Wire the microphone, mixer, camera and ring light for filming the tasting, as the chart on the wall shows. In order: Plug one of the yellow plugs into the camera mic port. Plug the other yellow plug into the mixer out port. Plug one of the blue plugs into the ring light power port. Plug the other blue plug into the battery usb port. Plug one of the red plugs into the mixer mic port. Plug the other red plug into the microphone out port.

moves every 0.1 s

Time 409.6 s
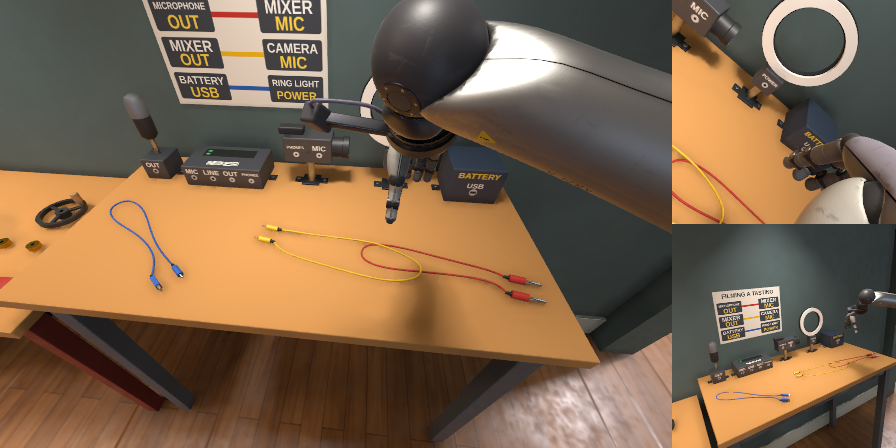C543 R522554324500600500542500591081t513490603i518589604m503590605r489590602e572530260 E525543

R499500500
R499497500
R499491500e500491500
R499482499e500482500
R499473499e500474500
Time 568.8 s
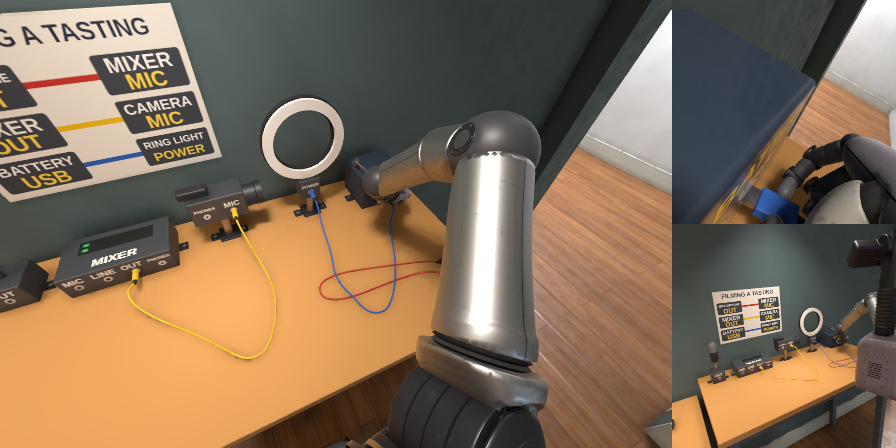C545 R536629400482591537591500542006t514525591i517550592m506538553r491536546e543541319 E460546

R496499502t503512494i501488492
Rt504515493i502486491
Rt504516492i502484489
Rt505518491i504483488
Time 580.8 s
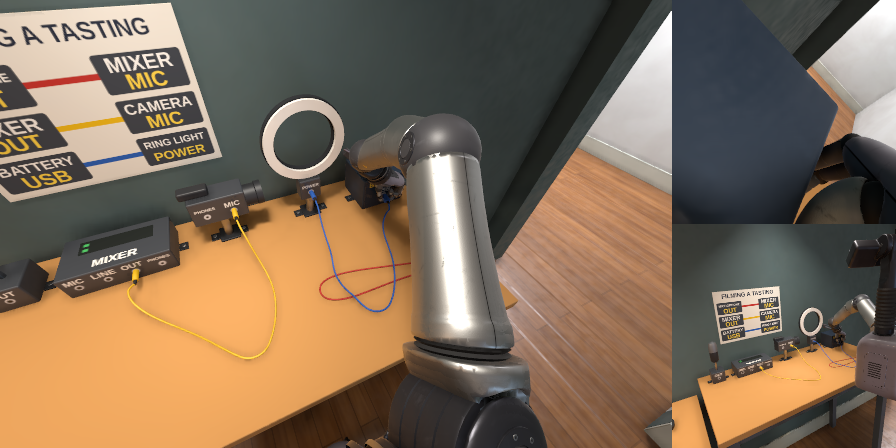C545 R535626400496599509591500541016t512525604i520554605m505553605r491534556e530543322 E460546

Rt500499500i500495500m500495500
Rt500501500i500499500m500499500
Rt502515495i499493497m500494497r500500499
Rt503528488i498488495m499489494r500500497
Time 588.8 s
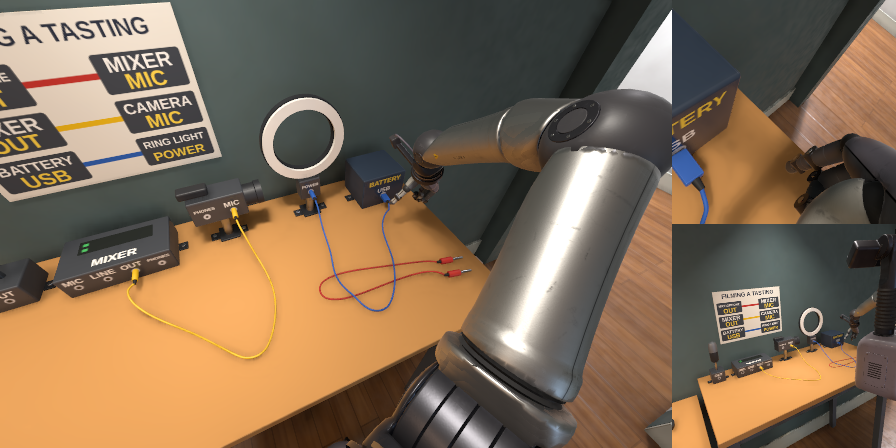C545 R545615385458590508581533549060t513490603i513588604m505537566r491534555e558531305 E460546

hold
hold
R500499495499506499500t500507501i500493501e488493501
R502499490498513498500t500512498i500485494e476486502
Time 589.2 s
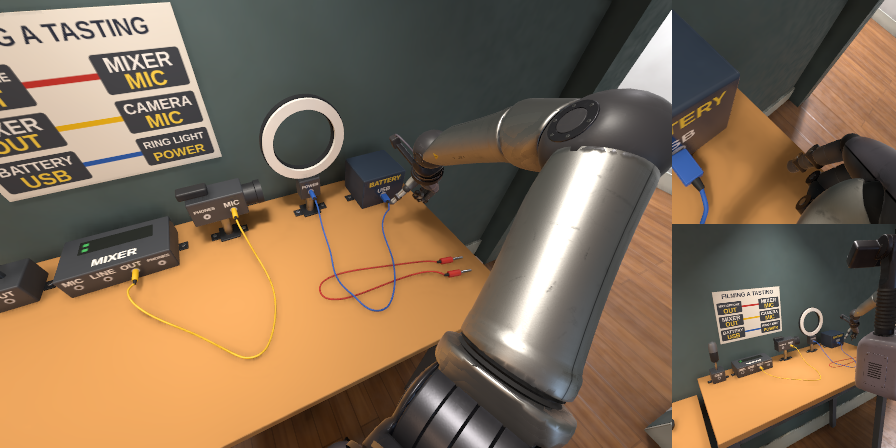C545 R545615385458590509581533548059t513491603i513587604m505537562r491534555e557530305 E460546

R503500484496522496500t500515492i500484489e467483502
R504500480495528495500t500514487i500488487e465485503
R505501478494532495500t500511489i500491492e466488503
R505500478494534495500t500511493i501490497
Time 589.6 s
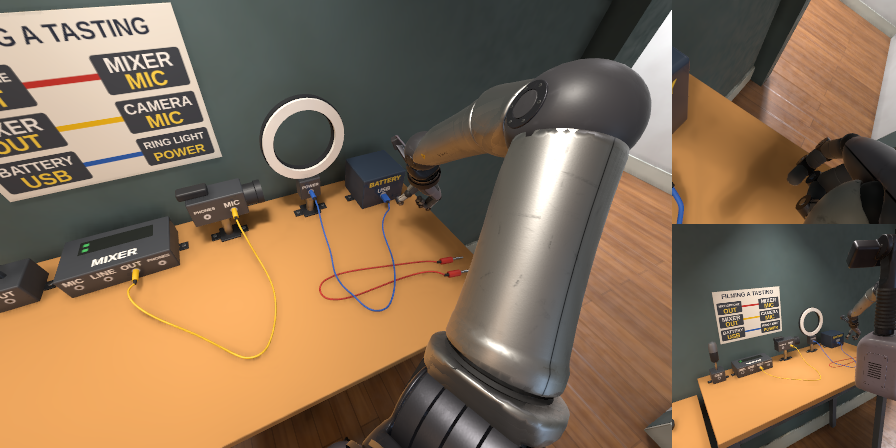C545 R547616380466593515593531522031t513509593i513568592m505537562r491534555e546525305 E460546

R505501477494534495500t501511498
R505500477494534494500t501505499
R505501477494534494500t500502500i500497500
R505500477494534494500
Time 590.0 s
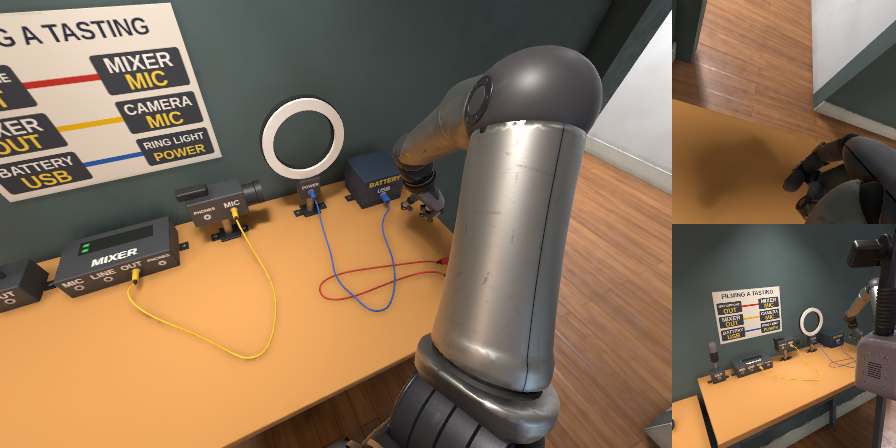C545 R549616373478596520595525482018t514518590i514560591m505537562r491534555e538523307 E460546

R505500478494534494500
R505500478494534494500t500501500
R505501478494534495500t501504499i501495499m500500499r500500499
R505501478494534495500t500502500i500499500m500499500r500499500e499509509
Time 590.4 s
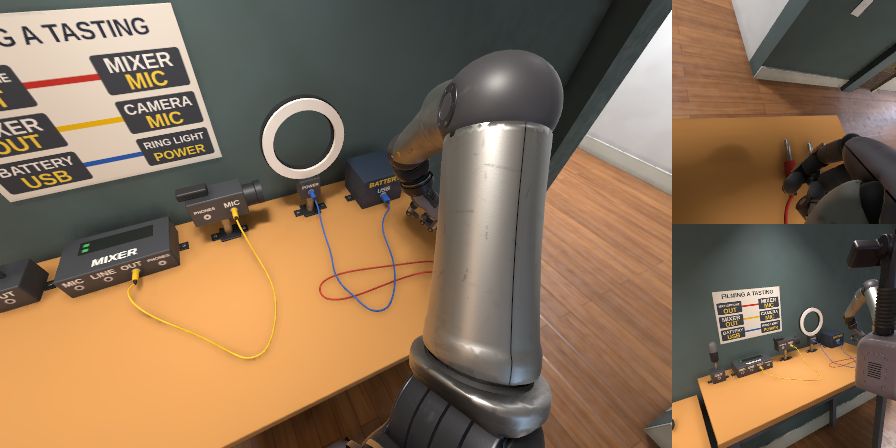C545 R552617365492598519582517446016t514519590i514558591m505537562r491534555e533525309 E460546

R505501478494534495500t501504499i501495499m500500499e509510508
R506501478494534494500t500500501i500502500m500500501r500500501e518512508
R506501478494534494500t500499500e520513507
R506501479494533495500i499503501e521513507
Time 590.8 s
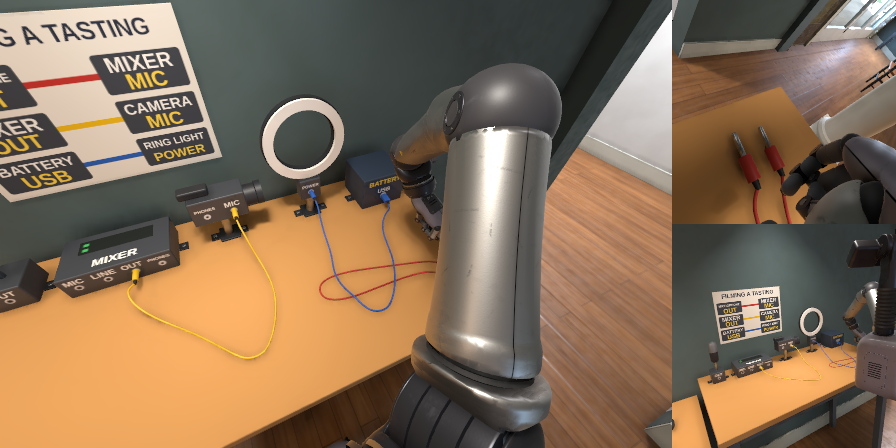C545 R554617358505599513556508418014t514521591i515557591m505537562r491534556e537528311 E460546

R504500482495529496500t500499500e520512505
R504500485495524496500e515510504
R503500489496518497500
R502500491497513498500
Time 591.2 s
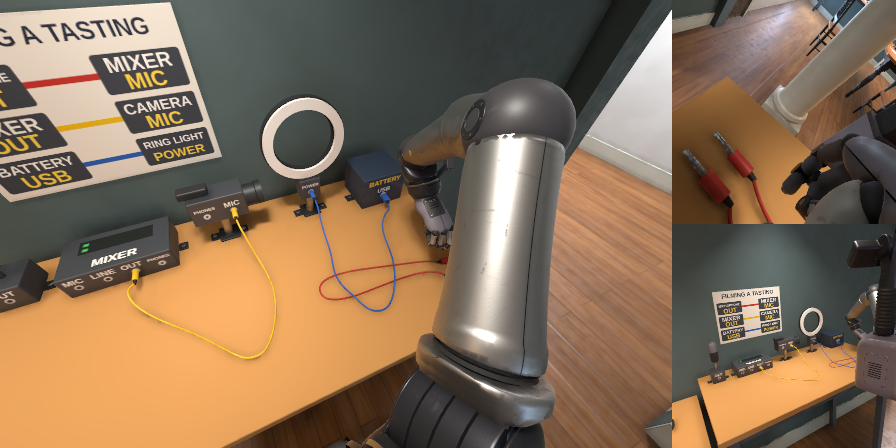C545 R556618353512599505529501404015t514520591i514559592m505537563r491534556e542531313 E460546

hold
hold
hold
hold
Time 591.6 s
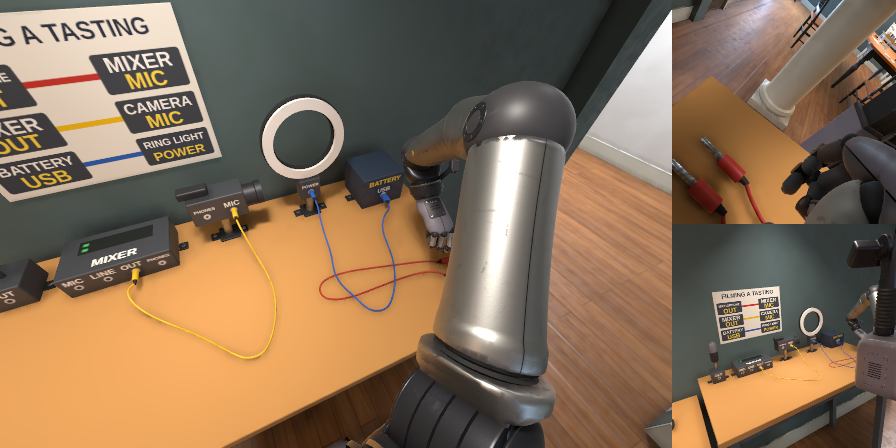C545 R556618352513599503523500403015t514520591i514559592m505537563r491534556e543532313 E460546

R505508498500501500500e508506502
R511517497e516512504
R518529497501502499500e519518507
R522536497e516522509
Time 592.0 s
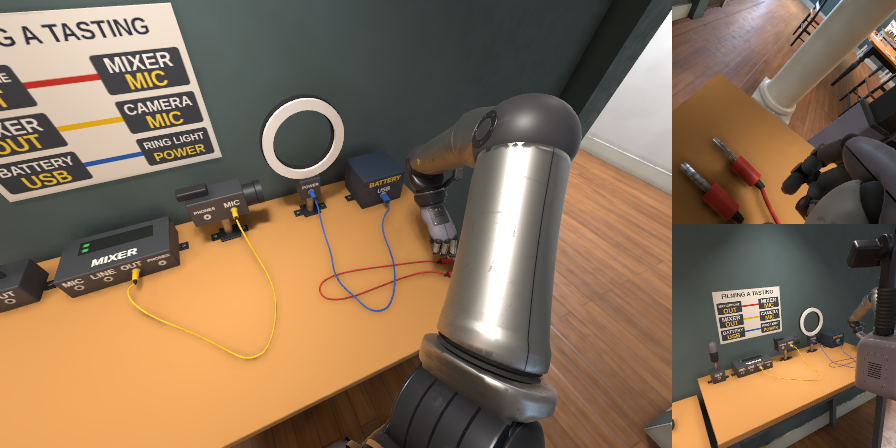C545 R560624351513599503522500402015t514520591i514559592m505537563r491534556e547535314 E460546

R519536497
R514531497t501504500i501495500
R508524499t501505500
R504517499i501495500e508514505
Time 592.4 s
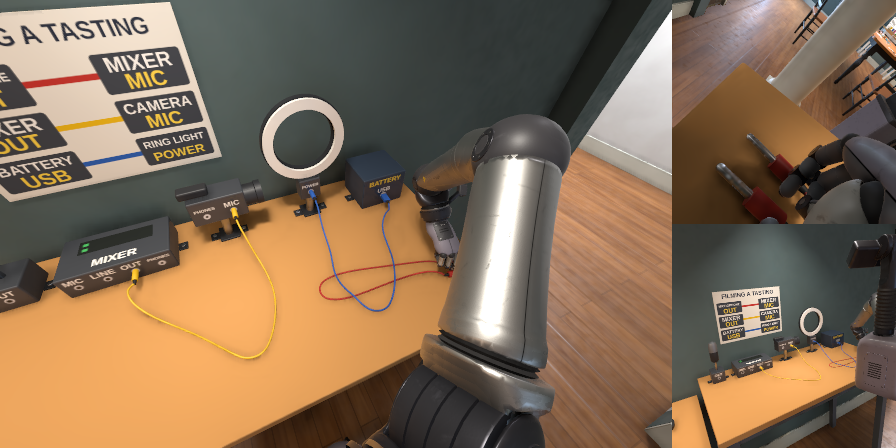C545 R564633351514599503521500402011t515523591i515555592m505537563r491534556e550541317 E460546

R502510499t500503500i501495500
R501505499i500495500
Rt499502500i500495500
Rt500501500i500499500
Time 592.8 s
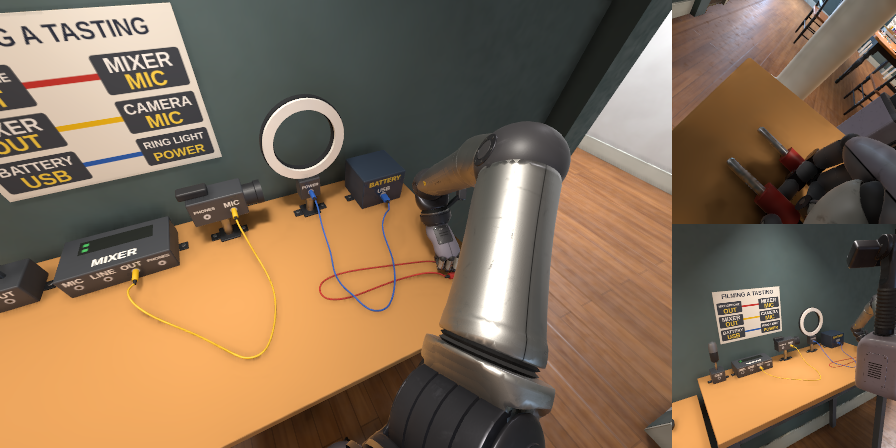C545 R565636351514599503521500402005t514525591i515550592m505537563r491534556e551544318 E460546

Rt500505497i501493496m500500499r500500499
Rt502513493i503486491m500500497r500500497
Rt502518489i504482487
R499499499i504484489m500500497
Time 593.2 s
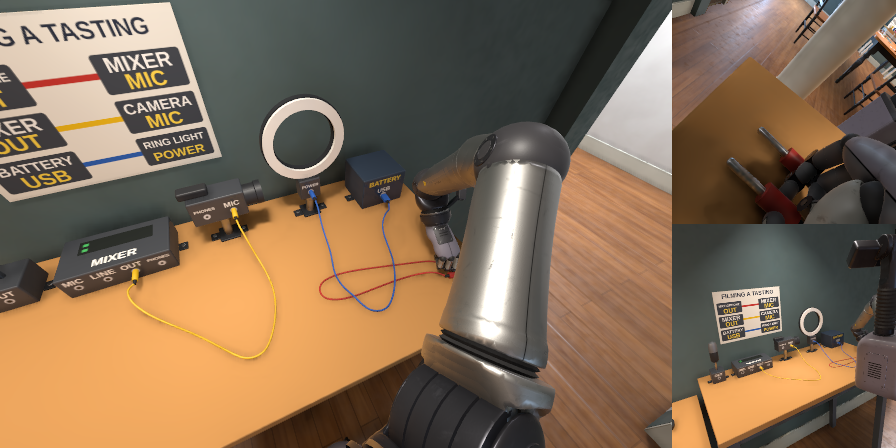C545 R565636351514599503521500402002t515527589i516548591m505537560r491534553e551544317 E460546

Rt502519490i504482489m500500497r500500498
Rr500500498
Ri504482488m500500497r500500498
Rr500500498
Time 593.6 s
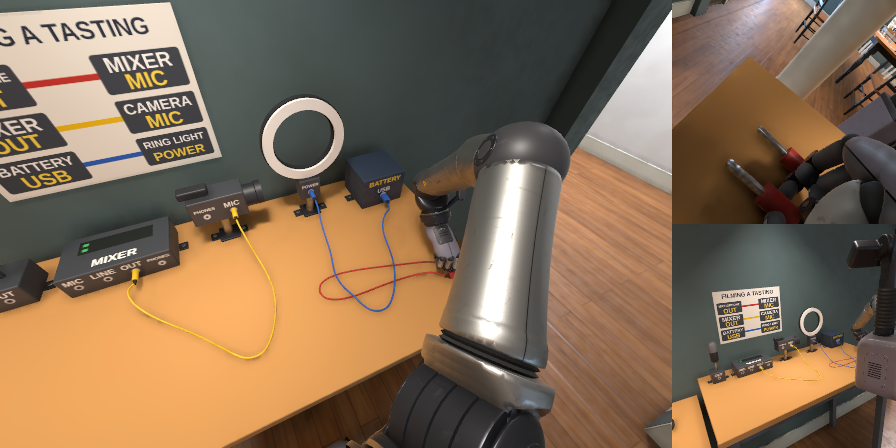C545 R565636351514599503521500402002t514528590i515548592m505537556r491534551e551544317 E460546

R499497499
R497485499m500500498r500501498
R494470498
R484455497501496501500
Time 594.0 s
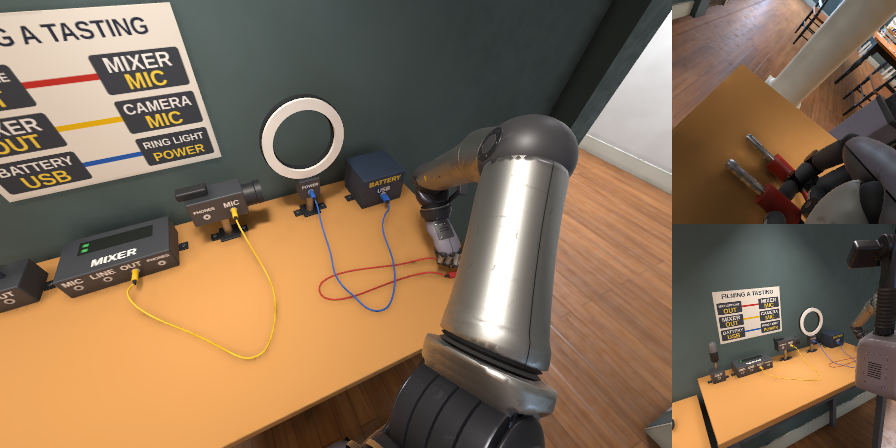C545 R564632351514599503522500402002t514528590i515548592m505537555r491535549e551541316 E460546

R472449495503490503500t503518490m500501498r500501498
R458458494505482505500
R448473494508475507500
R443486494509471508500
